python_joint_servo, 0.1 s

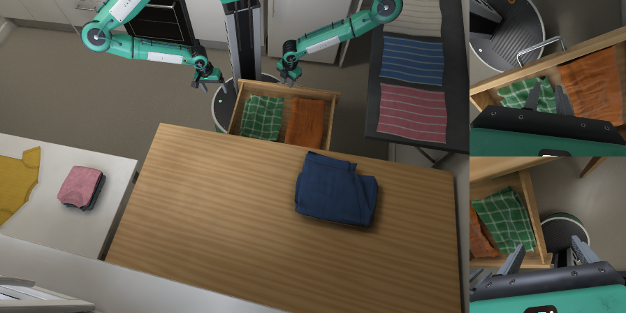R joints 66 60 -121 132 37 -55 -64, 309 -224 887, 7 17 -98, -44 -88 -19, 90. L joints 66 30 -127 117 45 -62 49, 311 124 813, -1 0 -100, 84 54 -1, 28. Torso joints 803. Base. Camera 1205 -225 1984, -44 1 -90, 22 97 -9
right.servo_j([1.146, 1.041, -2.104, 2.308, 0.649, -0.955, -1.108])
right.gripper.move(0.090)
left.servo_j([1.153, 0.520, -2.211, 2.046, 0.778, -1.080, 0.862])
left.gripper.move(0.028)
torso.move(0.803)
base.move(0.000, 0.000, 0.000)

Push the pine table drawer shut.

right.servo_j([1.147, 1.041, -2.103, 2.309, 0.650, -0.955, -1.109])
left.servo_j([1.115, 0.518, -2.225, 2.092, 0.650, -1.178, 0.830])
